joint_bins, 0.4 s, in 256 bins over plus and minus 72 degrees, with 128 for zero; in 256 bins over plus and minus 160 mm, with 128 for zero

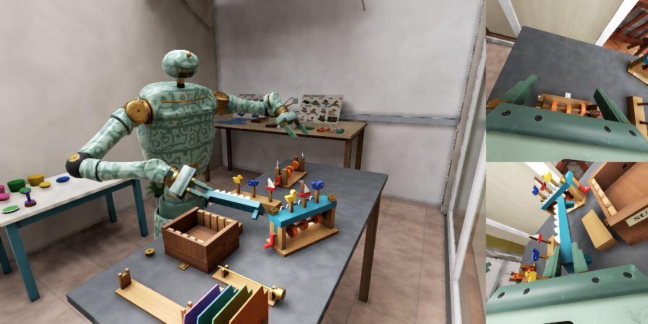R joints 32 61 -37 118 44 -29 -108, 569 -227 108, 78 50 -38, 20 -77 -60, 20. L joints 74 65 -52 124 78 -101 -87, 572 327 220, 70 11 -71, 17 -98 2, 110. Torso joints 233. Base. Camera 1288 -757 503, -68 67 -31, 71 70 -4

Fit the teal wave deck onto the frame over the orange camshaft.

132 130 128 131 133 124 130 0 128 128 128 128 128 128 128 255 128 128 128 128
